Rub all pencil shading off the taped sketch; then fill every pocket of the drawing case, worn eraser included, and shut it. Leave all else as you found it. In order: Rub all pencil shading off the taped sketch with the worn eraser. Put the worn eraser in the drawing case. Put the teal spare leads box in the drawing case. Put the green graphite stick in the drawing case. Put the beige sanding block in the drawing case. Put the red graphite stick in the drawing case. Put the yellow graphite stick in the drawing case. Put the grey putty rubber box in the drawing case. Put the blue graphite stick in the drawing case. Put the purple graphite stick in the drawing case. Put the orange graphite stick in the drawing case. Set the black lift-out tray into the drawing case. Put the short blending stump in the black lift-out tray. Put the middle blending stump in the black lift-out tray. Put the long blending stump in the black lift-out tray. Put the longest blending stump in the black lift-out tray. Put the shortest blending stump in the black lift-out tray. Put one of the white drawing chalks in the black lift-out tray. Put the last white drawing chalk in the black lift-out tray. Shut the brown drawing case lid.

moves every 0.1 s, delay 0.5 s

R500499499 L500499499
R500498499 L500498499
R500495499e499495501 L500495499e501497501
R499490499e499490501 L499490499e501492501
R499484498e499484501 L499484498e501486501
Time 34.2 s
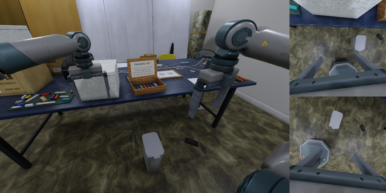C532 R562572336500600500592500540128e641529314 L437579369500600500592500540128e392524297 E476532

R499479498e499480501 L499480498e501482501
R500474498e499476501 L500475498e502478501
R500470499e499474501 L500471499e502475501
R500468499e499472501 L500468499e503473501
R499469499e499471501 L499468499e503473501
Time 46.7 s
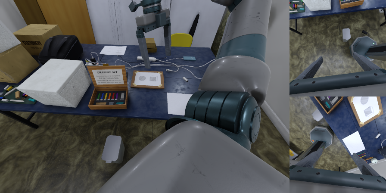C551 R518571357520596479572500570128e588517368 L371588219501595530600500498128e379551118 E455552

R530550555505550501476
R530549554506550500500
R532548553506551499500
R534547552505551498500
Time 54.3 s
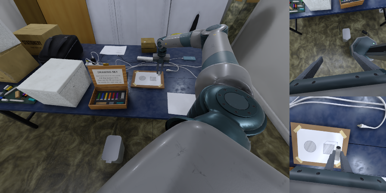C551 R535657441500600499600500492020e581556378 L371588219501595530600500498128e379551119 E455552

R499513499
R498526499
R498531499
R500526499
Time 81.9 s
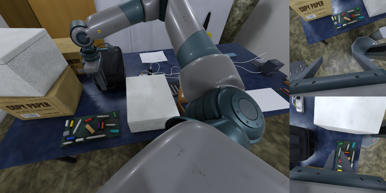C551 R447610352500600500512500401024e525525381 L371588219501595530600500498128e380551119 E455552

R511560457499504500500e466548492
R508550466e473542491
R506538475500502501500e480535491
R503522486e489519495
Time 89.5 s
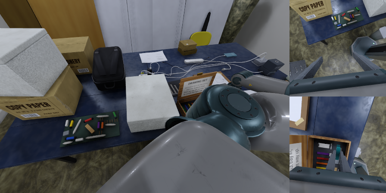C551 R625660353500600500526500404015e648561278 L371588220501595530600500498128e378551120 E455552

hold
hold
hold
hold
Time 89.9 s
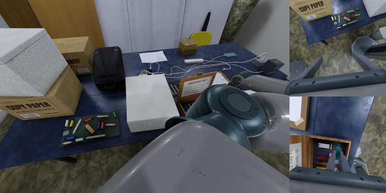C551 R625661353500600500526500404015e648561278 L371588220501595530600500498128e378551120 E455552

hold
hold
R500511499e500497506
R500521498e500494513
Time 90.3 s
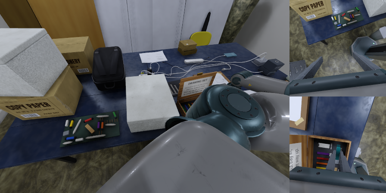C551 R625661353500600500526500404015e648561278 L371588220501595530600500498128e378551120 E455552

R500525498500500499500e500490518
R501522499e500488519
R500518500e500493514
R500515499e500499508
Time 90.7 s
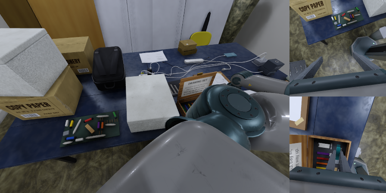C551 R625661353500600500526500404015e648561278 L371588220501595530600500498128e378551120 E455552

R500509500
hold
hold
hold
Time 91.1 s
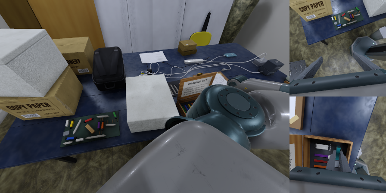C551 R625669352500600500526499404015e648559283 L371588220501595530600500498128e378551120 E455552

R500500500501500500510
R500500500501500500506
hold
hold
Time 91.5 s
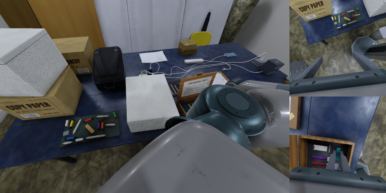C551 R625673352500600500526500404015e648558286 L371588220501595530600500498128e378551120 E455552

R500498499
R500491499
R499480500
R494465502e501481495
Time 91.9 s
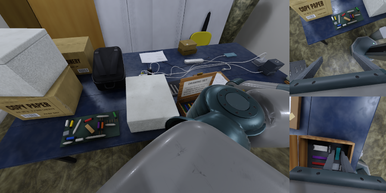C551 R625673352500600500526500404024e648559285 L371588220501595530600500498128e378551120 E455552

R486453503e501477495 Le500499501
R472445506e500477501 Le500500500
R459444509e499479509
R447447512e498484520
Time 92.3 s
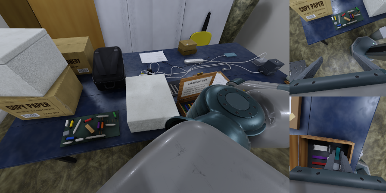C551 R625672352500600501526500404021e648558285 L371588220501595530600500498128e378551120 E455552

R440452513499499500500e497490530
R435457513499497501500
R433461512499494501500
R431464511500490500500e490500552
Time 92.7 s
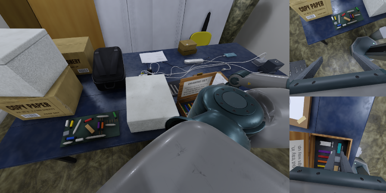C551 R620657353501600501526501404021e648551283 L371588220501595530600500498128e378551120 E455552

R429466510500486500500
R428468509500483500500
R428469508499482501500
R427471507499481501500
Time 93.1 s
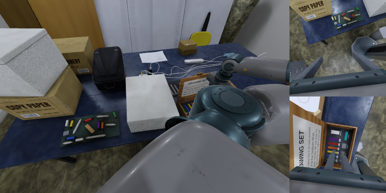C551 R601639358501600500528500404021e647546292 L371588220501595530600500498128e378551120 E455552

R427473506500481501500
R426475505500480500500
R426476504500479500500
R425477502500478501500
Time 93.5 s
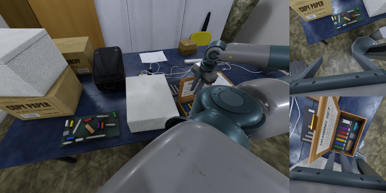C551 R576627362501600501542500409021e643546312 L371588220501595530600500498128e378551120 E455552

R425479500500478501500
R425481498500478501500e427505562 Le500501500
R424484497500478500500
R423487495500477500500
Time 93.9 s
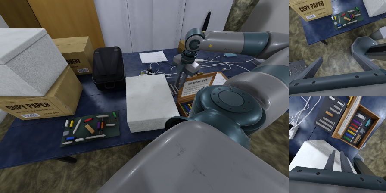C551 R550617365501600501562500421021e630548339 L371588220501595530600500498128e378551120 E455552

R423491493500477500500
R423495491500476501500e416501535
R424501489500476501500e417500527
R426509486500475501500
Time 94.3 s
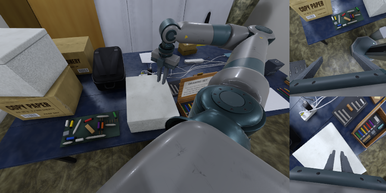C551 R523610365501600500581500441021e607552363 L371588220501595530600500498128e379551120 E455552

R428518482500475501500
R433529479500475501500
R440540478500475501500
R450552477500475501500
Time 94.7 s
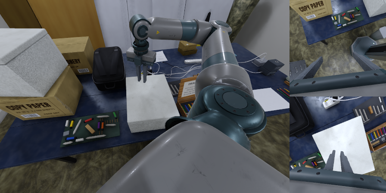C551 R495607364501600500594499466021e577552380 L371588220501595530600500498128e379552119 E455552

R460560478500476501500
R471568479500477501500
R480571481500478502500e476539491
R489571484500480502500e485536491
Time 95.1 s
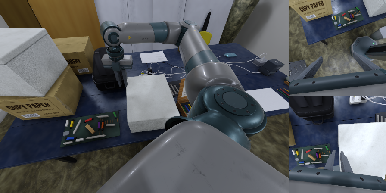C551 R469612358501600500600499497021e548555386 L371588219501595530600500498128e379552119 E455552

R495566488500483501500
R499554492500488501500
R501539495
R502522498
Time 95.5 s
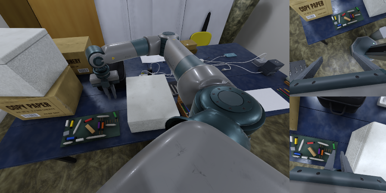C551 R453632350501600500596499527021e530567384 L372588219501595530600500498128e380552119 E455552

R502509499500499501500
hold
hold
hold
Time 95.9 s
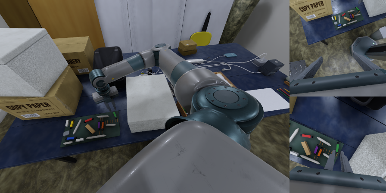C551 R449656345501600500588499547021e525579381 L372588219501595530600500498128e380552119 E455552

hold
hold
hold
hold
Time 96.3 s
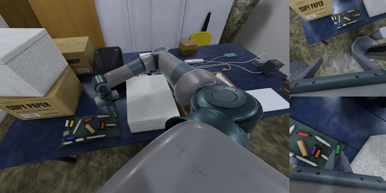C551 R449661345500600500587500549021e525582380 L372588219501595530600500498128e380552119 E455552

R502499500
hold
hold
R502499500
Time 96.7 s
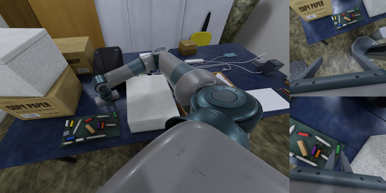C551 R449661345500600500587500549021e525582380 L372588219501595530600500498128e380552119 E455552

hold
hold
hold
hold
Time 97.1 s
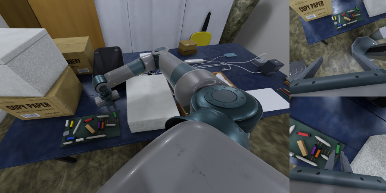C551 R449661345500600500587500549021e526582381 L372588219501595530600500498128e380552119 E455552

hold
R500510502
R498520503500501500500
R498524503
